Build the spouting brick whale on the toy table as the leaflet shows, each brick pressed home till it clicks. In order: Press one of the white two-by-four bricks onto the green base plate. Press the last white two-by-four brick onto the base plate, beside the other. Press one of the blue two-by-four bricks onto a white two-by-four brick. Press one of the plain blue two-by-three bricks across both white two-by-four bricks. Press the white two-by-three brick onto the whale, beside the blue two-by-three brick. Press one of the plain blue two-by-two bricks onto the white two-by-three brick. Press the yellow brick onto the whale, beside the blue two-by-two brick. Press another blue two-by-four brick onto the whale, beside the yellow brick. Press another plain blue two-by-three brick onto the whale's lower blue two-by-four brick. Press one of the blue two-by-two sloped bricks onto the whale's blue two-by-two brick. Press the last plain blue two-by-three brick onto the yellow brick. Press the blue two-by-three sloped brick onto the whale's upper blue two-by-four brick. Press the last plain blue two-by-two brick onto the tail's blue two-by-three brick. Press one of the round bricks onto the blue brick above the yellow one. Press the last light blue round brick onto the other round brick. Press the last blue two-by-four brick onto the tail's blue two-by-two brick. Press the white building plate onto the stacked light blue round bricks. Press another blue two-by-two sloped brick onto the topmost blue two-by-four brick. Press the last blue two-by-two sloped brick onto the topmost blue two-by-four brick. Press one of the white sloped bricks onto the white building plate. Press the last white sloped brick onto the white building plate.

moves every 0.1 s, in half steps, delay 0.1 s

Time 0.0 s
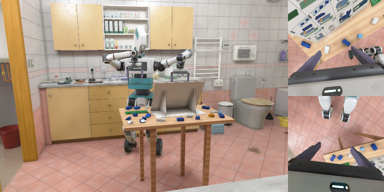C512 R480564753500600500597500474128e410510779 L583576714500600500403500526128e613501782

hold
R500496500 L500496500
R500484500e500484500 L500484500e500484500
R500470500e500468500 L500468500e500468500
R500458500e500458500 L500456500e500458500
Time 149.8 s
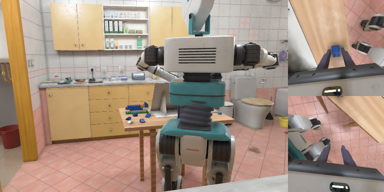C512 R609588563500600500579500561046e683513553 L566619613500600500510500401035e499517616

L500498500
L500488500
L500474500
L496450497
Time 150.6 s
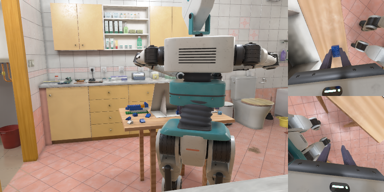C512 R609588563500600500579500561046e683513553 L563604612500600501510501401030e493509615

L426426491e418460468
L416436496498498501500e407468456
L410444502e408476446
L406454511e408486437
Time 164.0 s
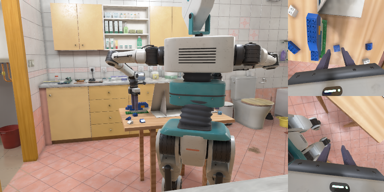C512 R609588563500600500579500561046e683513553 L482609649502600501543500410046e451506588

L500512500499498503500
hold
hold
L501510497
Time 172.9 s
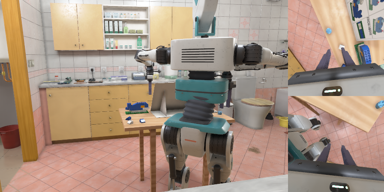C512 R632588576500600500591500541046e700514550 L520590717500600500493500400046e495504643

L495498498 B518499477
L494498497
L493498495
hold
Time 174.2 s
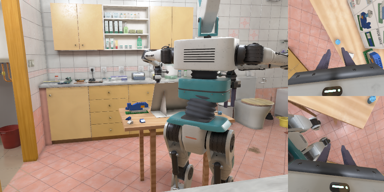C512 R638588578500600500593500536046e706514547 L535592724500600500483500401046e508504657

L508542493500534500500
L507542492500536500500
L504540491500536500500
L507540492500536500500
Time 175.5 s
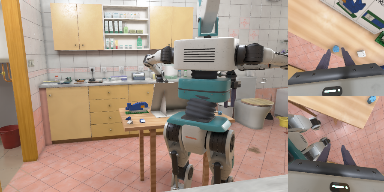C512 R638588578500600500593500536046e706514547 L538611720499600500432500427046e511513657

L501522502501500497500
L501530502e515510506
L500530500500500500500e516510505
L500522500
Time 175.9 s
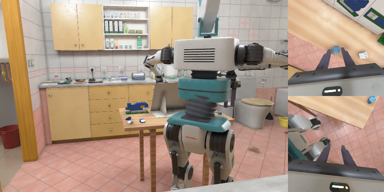C512 R638588578500600500593500536046e706513548 L538616720501600500432500427046e513515658

L498516501
L499508503
hold
hold
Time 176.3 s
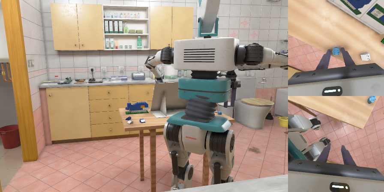C512 R638588578500600500593500536046e706514548 L538619720500600500432500427046e515517658

L499500498500500500460
L499500498500500500460
L500500500500500500460
L500500500500500500469
L500498500
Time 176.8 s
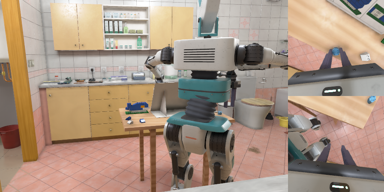C512 R638588578500600500593500536046e706514548 L538619720500600500432500427030e515517658

L500490500
L500478500
L495470496
L490466487500498500500
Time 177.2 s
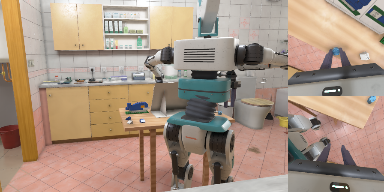C512 R638588578500600500593500536046e706514548 L538617720500600500432500427029e514516658

L476466472500492500500
L463466459500482500500
L455466447499474498500
L451464440497468499500
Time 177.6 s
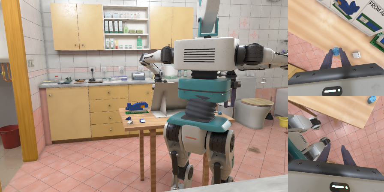C512 R638588578500600500593500536046e706514547 L533610715500600501437501422029e502510654

L448464440497464499500
L448464440498464501500
L447464438498464501500
L450464439498464501500
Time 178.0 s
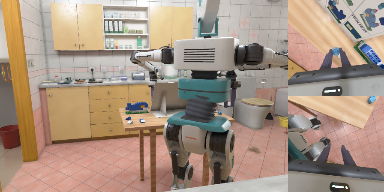C512 R638588578500600500593500536046e706514547 L522602702500600501459501409029e485506642

L448468440499464498500
L447470438499464498500
L445474434498464501500e456508424
L446478436498466501500e462512423
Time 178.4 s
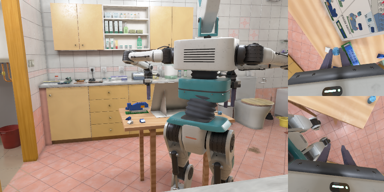C512 R638588578500600500593500536046e706514547 L510594688501600501486501401029e472505626

L450490443497468499500e469512428
L457502451497472499500e479502445
L473512467498480501500e488500466
L487516484498490501500
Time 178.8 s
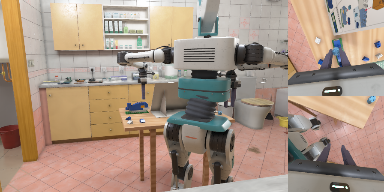C512 R638588578500600500593500536046e706513547 L499591676501600500511500401029e465507610

L497510495500496500500
hold
L500500500
hold
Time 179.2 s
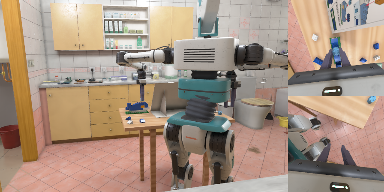C512 R638588578500600500593500536046e706514548 L497594673500600500516500401029e464507608

hold
hold
L499510503
L500520504
L501522502
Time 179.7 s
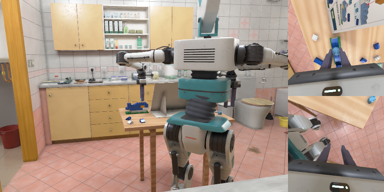C512 R638588578500600500593500536046e706514548 L497594674500600500516500401029e464507609

L500518500
L500514500
L500510500
L500514500
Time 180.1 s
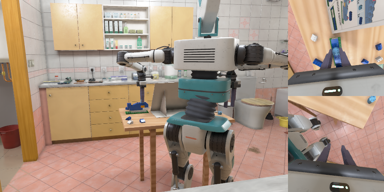C512 R638588578500600500593500536046e706514548 L497598674500600500516500401029e465507610

L501516497
L501516497
hold
hold
L500506500
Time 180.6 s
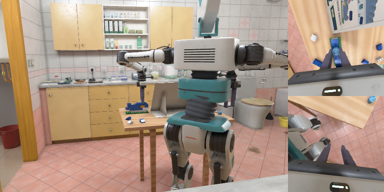C512 R638588578500600500593500536046e706514548 L497599674500600501516501401029e465507611

L501502502500500500517
L501500502
hold
hold
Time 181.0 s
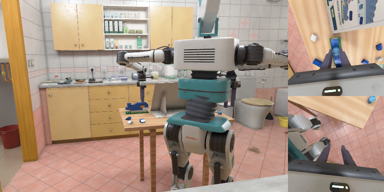C512 R638588578500600500593500536046e706514548 L497599674500600500516500401039e465507610

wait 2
L500498500
L500488500
L500476500
L508468507
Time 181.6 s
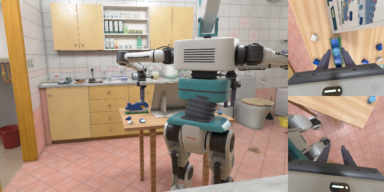C512 R638588578500600500593500536046e706514548 L497597674500600501516501401046e465507610

L521464513
L550468525500496500500
L576474533500494500500
L596478541500492500500
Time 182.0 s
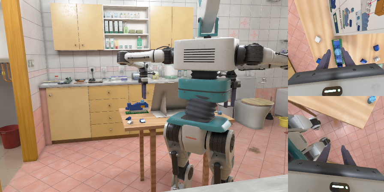C512 R638588578500600500593500536046e706514548 L503590677500600501517501401046e466506613

L607480544500490500500
L613482543500490500500
L615482542500490500500
L615484539500490500500e568488581
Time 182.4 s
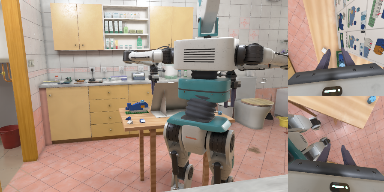C512 R638588578500600500593500536046e706514548 L526586686500600501524501403046e476505631

Re502498499 L616486536500490500500e577482576
L617486534501490497500
L616484532502490499500
L618488526500490500500
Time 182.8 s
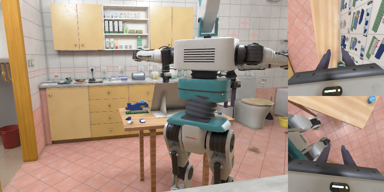C512 R638588578500600500593500536046e706513548 L551582694500600500531500405046e493502648

L621492524500490500500
L622492522501490497500
L621492515502490499500e604494531
L622494510502490499500e612492525
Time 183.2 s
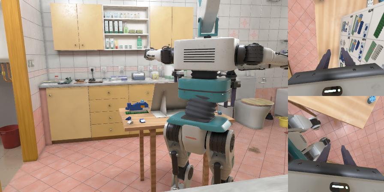C512 R638588578500600500593500536046e706513548 L578580699499600500539500408046e516501659

L623496507502490499500e611498514
L623502498502490499500e613506506
L622504489502490499500e613510497
L621508479501490497500e608512488
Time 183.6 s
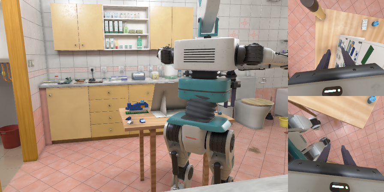C512 R638588578500600500593500536046e706513548 L605579700499600500546500411046e541501662

L616514470501490497500e606514480
L611520457502490499500e599516472
L604524445502490499500e590516468
L591532429502490499500
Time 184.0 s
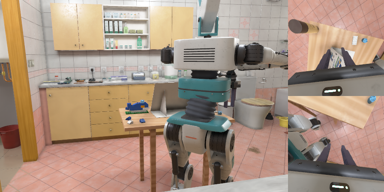C512 R638588578500600500593500536046e706513548 L631582693500600500553500415046e565504658

L576540419502490499500
L560548410500490500500
L546554401499490498500
L532560400501490497500e516518491
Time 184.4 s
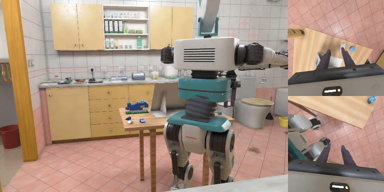C512 R638588578500600500593500536046e706513548 L648591675499600500560501420046e578509651

L517564403500490500500
L506562419500492500500
L502558437499494498500
L500542463499494498500
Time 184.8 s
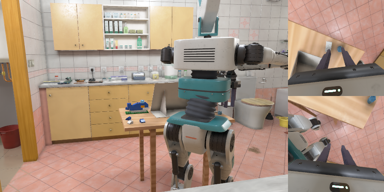C512 R638588578500600500593500536046e706513548 L652604654499600501565501424046e581514649

L499528482
L502514495
hold
L500500500
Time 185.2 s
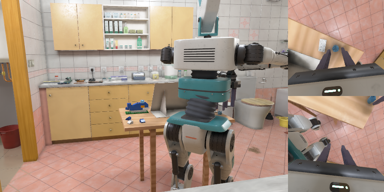C512 R638588578500600500593500536046e706513548 L652611649500600500567500426046e582517648

hold
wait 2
L500510504500498500500
L499522507
L500530504
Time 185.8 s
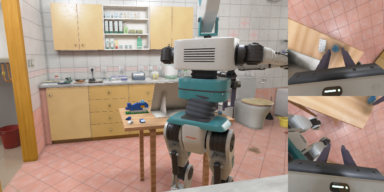C512 R638588578500600500593500536046e706513548 L652612649500600500568500426046e582518647

L500530500
L502524499500500500500
L500516500500500500460
L500508500500500500460
